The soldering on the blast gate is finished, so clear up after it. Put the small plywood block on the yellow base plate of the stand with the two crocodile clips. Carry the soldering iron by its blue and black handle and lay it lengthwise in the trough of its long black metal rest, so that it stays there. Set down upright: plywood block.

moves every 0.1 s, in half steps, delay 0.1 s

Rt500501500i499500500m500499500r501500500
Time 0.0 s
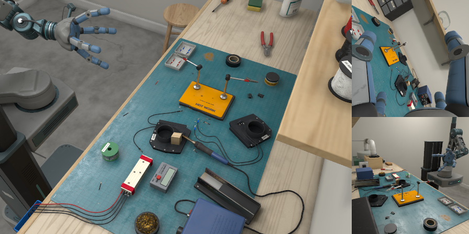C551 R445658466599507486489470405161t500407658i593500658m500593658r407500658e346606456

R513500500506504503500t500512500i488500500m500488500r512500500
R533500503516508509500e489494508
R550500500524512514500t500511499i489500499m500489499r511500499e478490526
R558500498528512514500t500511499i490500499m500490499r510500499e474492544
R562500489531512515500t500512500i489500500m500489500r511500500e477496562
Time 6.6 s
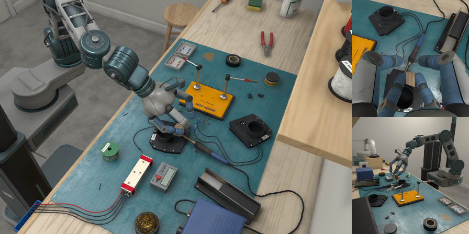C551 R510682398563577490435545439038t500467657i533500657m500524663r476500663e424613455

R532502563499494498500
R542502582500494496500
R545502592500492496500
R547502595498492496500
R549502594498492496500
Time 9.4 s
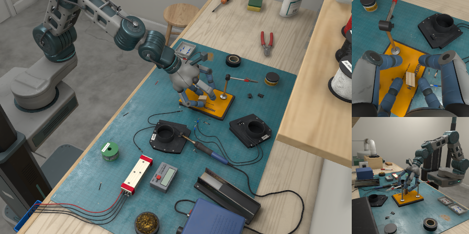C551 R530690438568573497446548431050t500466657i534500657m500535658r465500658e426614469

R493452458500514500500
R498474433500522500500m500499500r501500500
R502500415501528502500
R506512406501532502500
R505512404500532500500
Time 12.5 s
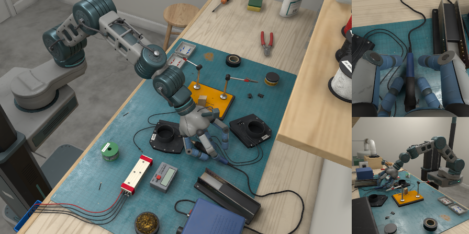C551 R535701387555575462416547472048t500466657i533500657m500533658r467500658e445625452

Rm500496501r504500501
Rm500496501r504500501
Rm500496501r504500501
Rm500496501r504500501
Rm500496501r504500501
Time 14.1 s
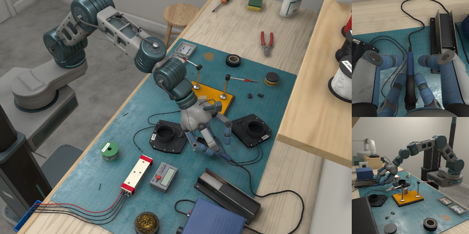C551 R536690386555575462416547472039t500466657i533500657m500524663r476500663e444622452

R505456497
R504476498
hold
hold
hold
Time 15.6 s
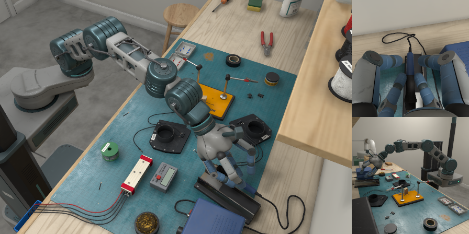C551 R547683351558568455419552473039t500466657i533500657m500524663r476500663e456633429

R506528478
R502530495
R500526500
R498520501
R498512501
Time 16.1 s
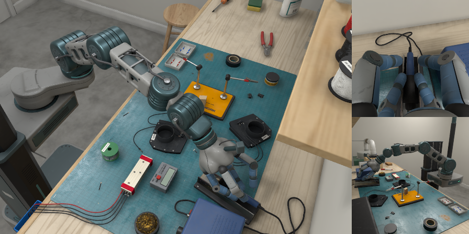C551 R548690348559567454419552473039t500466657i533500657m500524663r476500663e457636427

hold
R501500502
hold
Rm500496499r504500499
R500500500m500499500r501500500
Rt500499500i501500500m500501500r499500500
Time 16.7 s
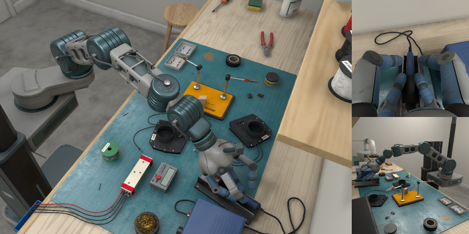C551 R548690348559567454419552473039t500466657i533500657m500524663r476500663e457636427

Rt500496500i504500500m500503499r497500499
Rt500494500i506500500m500505499r494500499
Rt500497500i503500500m500512496r487500496
Rt500502500i498500500m500514494r485500494
Rt500506500i495500500m500512494r487500494
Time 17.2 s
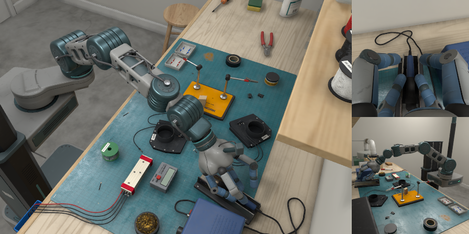C551 R548690348559566454419553473050t500462658i538500657m500530660r470500660e457636427

Rm500508495r492500495
Ri497500500m500505498r502500500
R498498501m500501500r506500502
R495478503m500495502
R490458507m500494503r504500501
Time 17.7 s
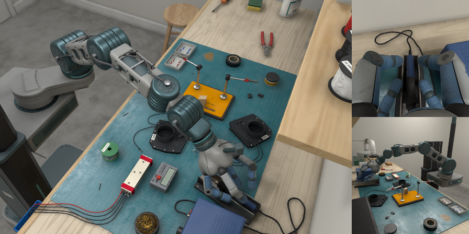C551 R547690348558567454419552473052t500467658i533500657m500538655r465500657e457636427

R477442517
R466436525
R455436534
R450442538
R457456534
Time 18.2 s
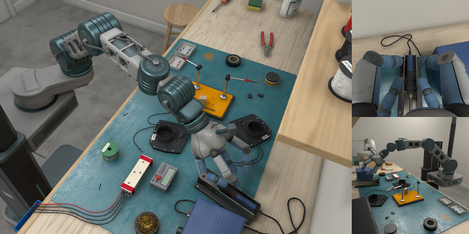C551 R539675354559566454419553473047t500467658i533500657m500533658r467500657e448625436

R469470523
R485486510
hold
hold
hold
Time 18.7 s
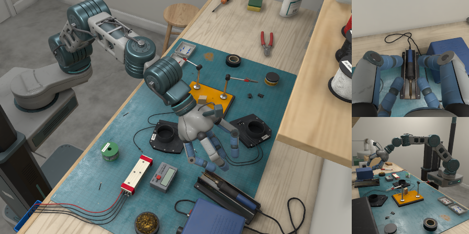C551 R534669359559567454419553473047t500467658i533500657m500533658r467500657e444622440

hold
hold
hold
hold
hold
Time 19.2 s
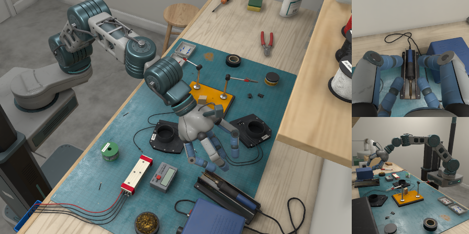C551 R534669359559567454419552473047t500467658i533500657m500533658r467500657e444622440

hold
hold
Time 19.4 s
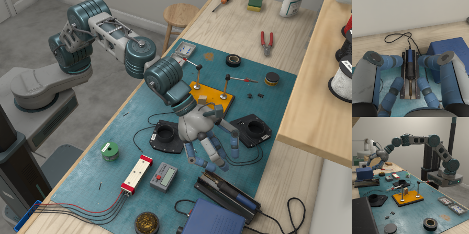C551 R534669359559567454419552473047t500467658i533500657m500533658r467500657e444622440

hold
hold
hold
hold
hold
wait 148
done
